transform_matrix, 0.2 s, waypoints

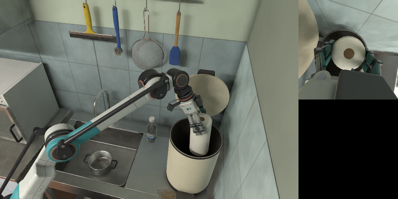R 775 -363 442, 26 -42 -87, -86 -52 0, 89. Camera 153 -650 1130, 55 53 -65, 70 -72 0
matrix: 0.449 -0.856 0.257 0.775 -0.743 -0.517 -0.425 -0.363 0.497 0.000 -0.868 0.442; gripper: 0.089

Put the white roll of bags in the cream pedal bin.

matrix: 0.461 -0.856 0.235 0.791 -0.767 -0.517 -0.380 -0.381 0.447 -0.005 -0.895 0.395; gripper: 0.083
